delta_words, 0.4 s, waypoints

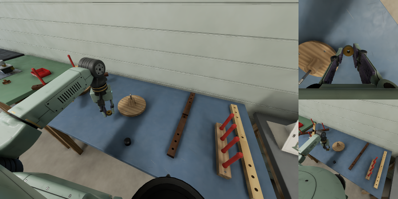R -215 431 385, 0 100 0, -96 0 -28, 27. Base. Head 23 42. Camera 503, 0 67 74, 100 0 0

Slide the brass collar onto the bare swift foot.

R right 99 up 64 away 104 cw 8 close 5 B500500500
